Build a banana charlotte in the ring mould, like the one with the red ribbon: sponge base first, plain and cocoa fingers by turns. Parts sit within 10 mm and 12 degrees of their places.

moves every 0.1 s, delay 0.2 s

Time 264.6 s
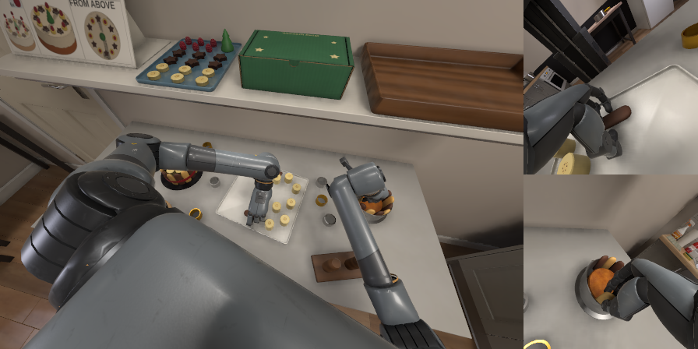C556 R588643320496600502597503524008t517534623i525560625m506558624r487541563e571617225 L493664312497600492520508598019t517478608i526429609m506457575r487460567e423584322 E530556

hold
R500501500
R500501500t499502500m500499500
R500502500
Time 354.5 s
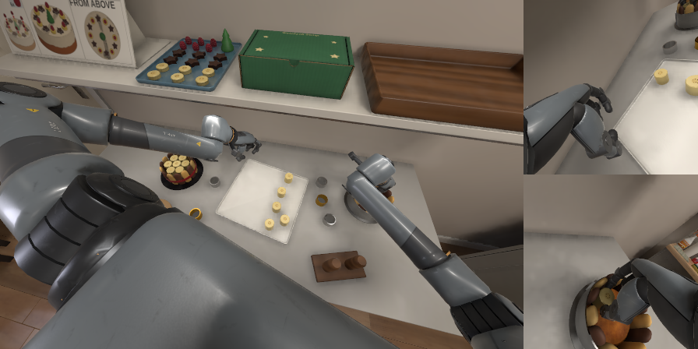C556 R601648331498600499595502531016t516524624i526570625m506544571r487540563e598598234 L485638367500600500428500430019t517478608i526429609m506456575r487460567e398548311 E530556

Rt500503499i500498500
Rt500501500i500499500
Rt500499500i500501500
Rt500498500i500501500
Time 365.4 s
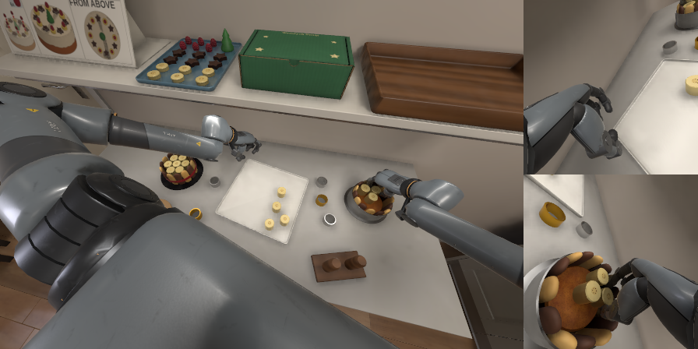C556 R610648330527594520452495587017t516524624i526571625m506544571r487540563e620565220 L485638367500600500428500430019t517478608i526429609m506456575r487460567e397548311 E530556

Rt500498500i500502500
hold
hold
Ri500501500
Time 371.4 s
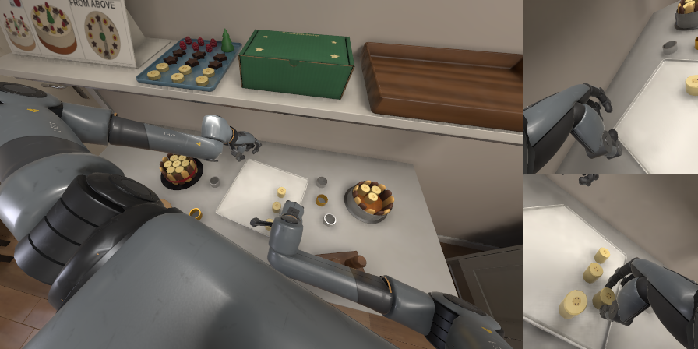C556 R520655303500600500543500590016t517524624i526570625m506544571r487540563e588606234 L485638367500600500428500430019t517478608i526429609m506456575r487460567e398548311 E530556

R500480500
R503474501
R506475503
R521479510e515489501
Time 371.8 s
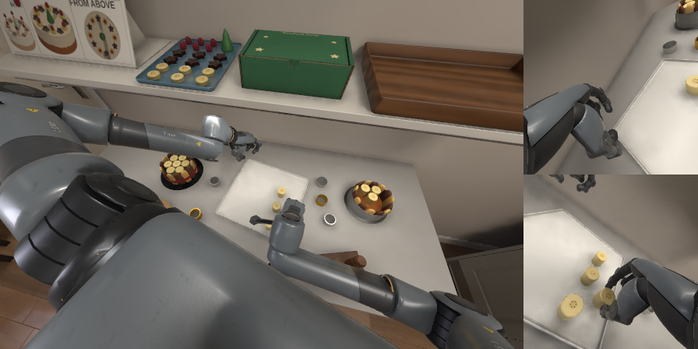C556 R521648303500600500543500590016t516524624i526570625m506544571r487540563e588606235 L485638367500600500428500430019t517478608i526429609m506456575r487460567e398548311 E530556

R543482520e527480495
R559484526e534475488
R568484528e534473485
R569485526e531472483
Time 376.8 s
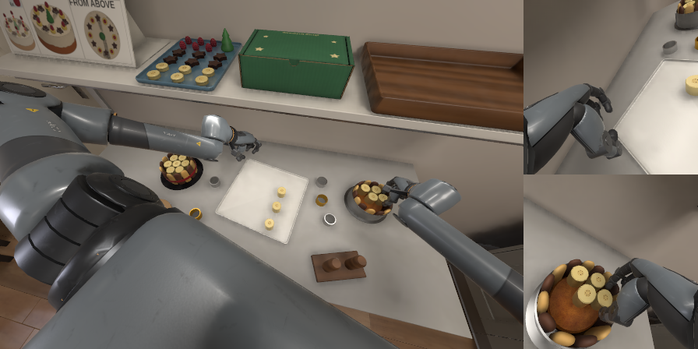C556 R613642321499600499550502587021t517520624i526573625m506544575r487540566e617578211 L485638367500600500428500430019t517478608i526429609m506456575r487460567e397548311 E530556

R479492502500494500500e502494503
R462493505500489500500
R449493507500485500500
R443494507500483500500
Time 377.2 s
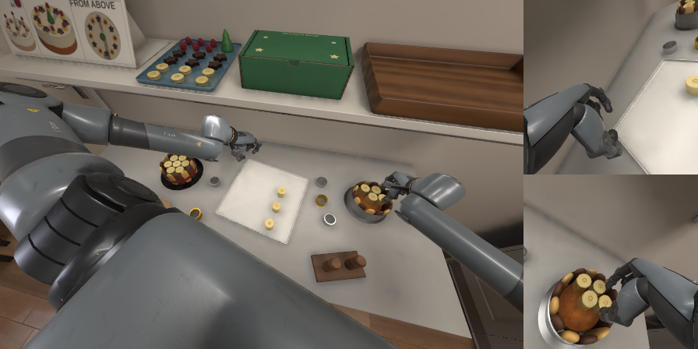C556 R601638322499600499539501592021t517520624i526573625m506544575r487540566e617576213 L485638367500600500428500430019t517478608i526429609m506456575r487460567e397548311 E530556

R439495508500482500500
R440497508501482500500
R440500507501482500500e492509522
R440502507501483500500e490508525
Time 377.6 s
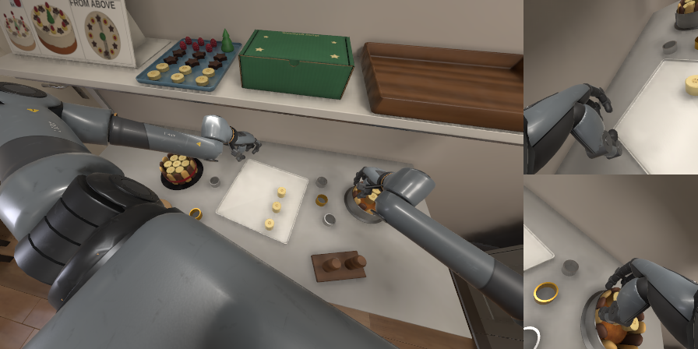C556 R579636325500600499517501599021t517520624i526573625m506544575r487540566e615580220 L485638367500600500428500430019t517478608i526429609m506456575r487460567e398548311 E530556

R440504508500485501500
R440506508500489501500
R440508507500494500500
R440510507501497500500
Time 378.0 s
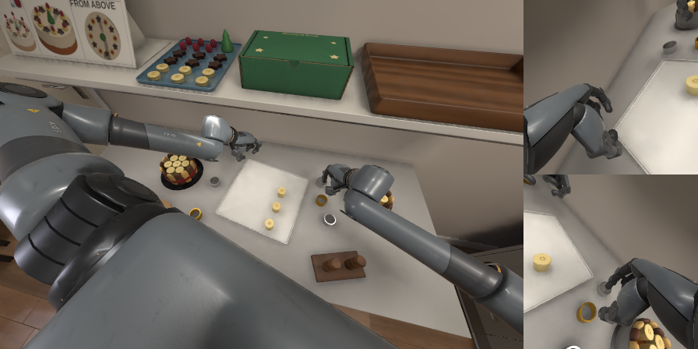C556 R549639329500600500494500600021t517520624i526573625m506544575r487540566e609585232 L485638367500600500428500430019t517478608i526429609m506456575r487460567e397548311 E530556

R441512507e469519530
R445514506e468516528
R456512505
R473507503
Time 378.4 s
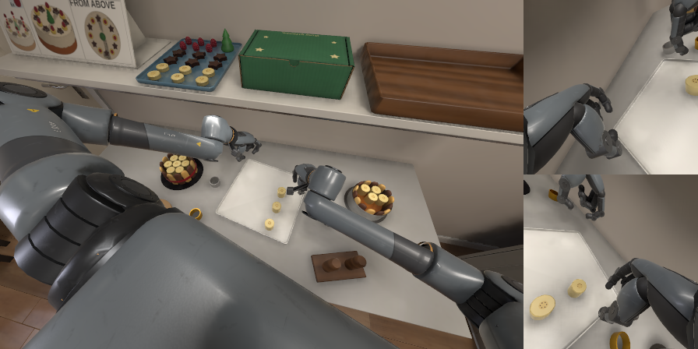C556 R527643332500600500492500600021t517520624i526573625m506544575r487540566e595593245 L485638367500600500428500430019t517478608i526429609m506456575r487460567e398548311 E530556

R488503501
R496501500
hold
hold
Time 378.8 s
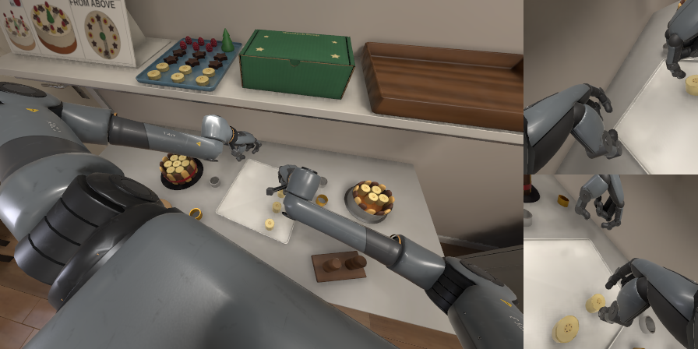C556 R519645333500600500492500600021t517520624i526573625m506544575r487540566e590596248 L485638367500600500428500430019t517478608i526429609m506456575r487460567e397548311 E530556

hold
hold
hold
R501500499
hold
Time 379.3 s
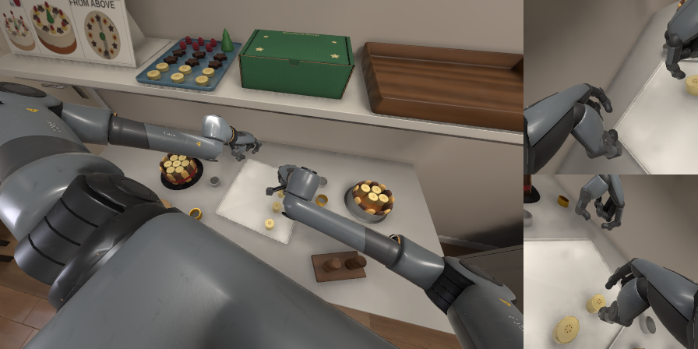C556 R519645333500600500492500600021t517520624i526573625m506544575r487540566e590596248 L485638367500600500428500430019t517478608i526429609m506456575r487460567e398548311 E530556

hold
hold
R501506500t500496500i501504500
R501512501t500495500i501505500
R501516501
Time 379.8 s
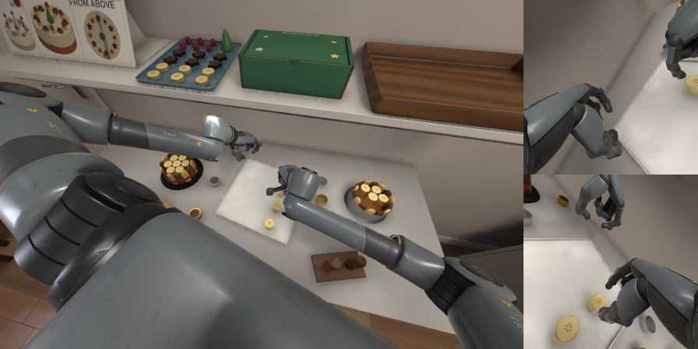C556 R519645333500600501492499600022t517520624i526573625m506544575r487540566e590596248 L485638367500600500428500430019t517478608i526429609m506456575r487460567e398548311 E530556

R500516500
R500515500
R500512499
R501507499
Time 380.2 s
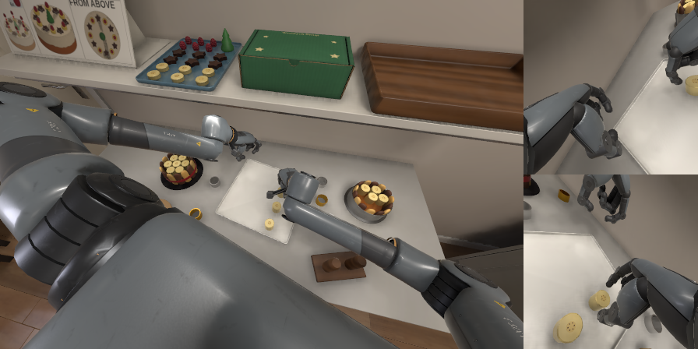C556 R520653333500600500492500600028t517516624i526578625m506544575r487540566e588598247 L485638367500600500428500430019t517478608i526429609m506456575r487460567e397548311 E530556

R500502500
hold
hold
hold
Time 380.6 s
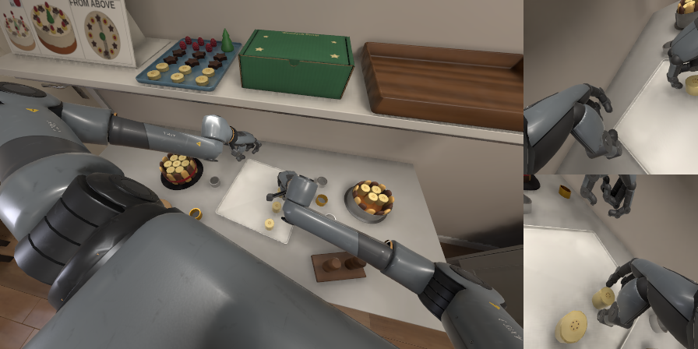C556 R520655333500600500492500600029t517515624i526578625m506544575r487540566e588599246 L485638367500600500428500430019t517478608i526429609m506456575r487460567e398548311 E530556

Rt500507500i499494500
hold
Rt500506500i499493500
Rt500505500i499493500
Rt500504500i499493500
Rt500501500i500496499
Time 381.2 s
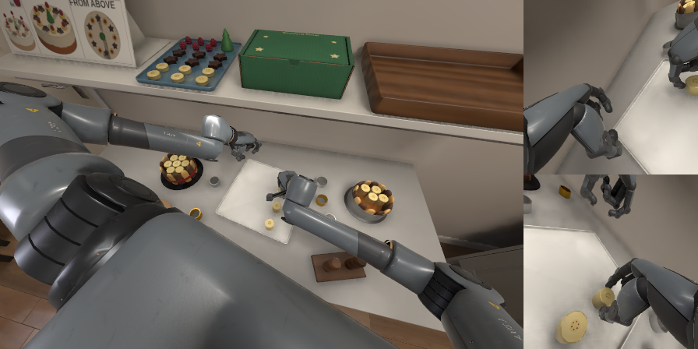C556 R520654333500600500492500600018t517522624i526570626m506544575r487540566e588599246 L485638367500600500428500430019t517478608i526429609m506456575r487460567e398548311 E530556

Rt501502499i500496498m500500498r500500499
Rm500500497r500500498
Rr500500497
Rt500503500i500498500m500500498
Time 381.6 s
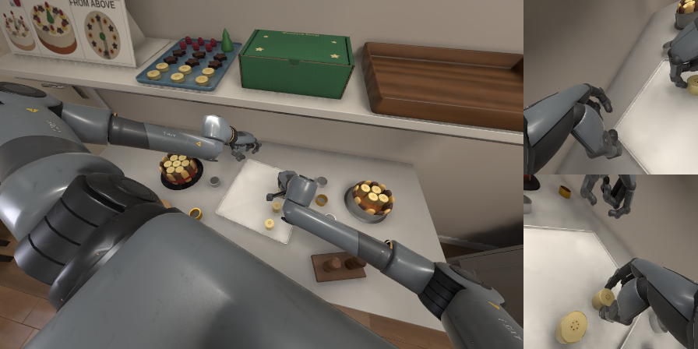C556 R520654333500600500492500600018t517522624i525568625m506544574r487540566e588599246 L485638367500600500428500430019t517478608i526429609m506456575r487460567e398548311 E530556

hold
hold
hold
hold
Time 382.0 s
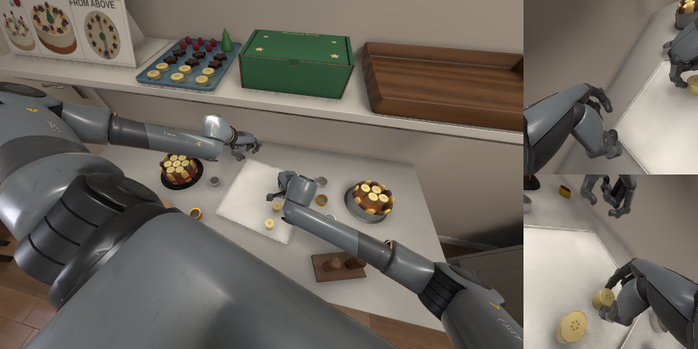C556 R520655333500600500492500600017t517522624i525569625m506544571r487540563e588599246 L485638367500600500428500430019t517478608i526429609m506456575r487460567e398548311 E530556

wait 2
R500495500
R500486500
R501478500e506491505
R502474500e507489506
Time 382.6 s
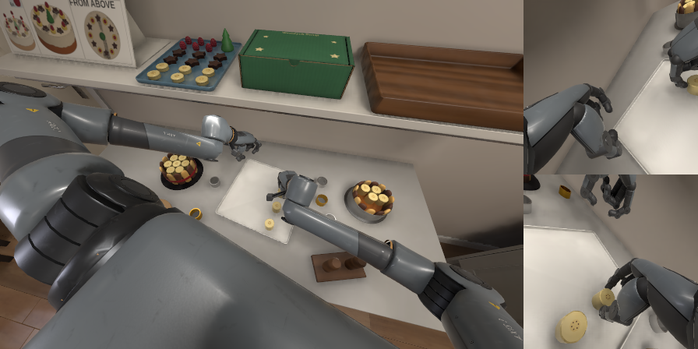C556 R520652333500600501492499600017t517522624i525569625m506544571r487540563e589598247 L485638367500600500428500430019t517478608i526429609m506456575r487460567e398548311 E530556

R509475499500502500500e509491501
R522480497499505500500e514493493
R538482495500508500500e521492485
R551481493500510500500e526489478
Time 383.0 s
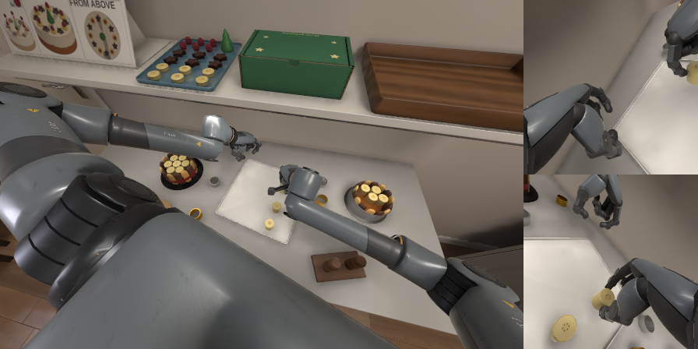C556 R523643333500600500494500600017t517522624i525569625m506544571r487540563e593595246 L485638367500600500428500430019t517478608i526429609m506456575r487460567e398548311 E530556

R558482493500512500500e527488474
R560485493500513500500e525487473
R560489493499512500500e523487472
R560491493499510500500e521486471
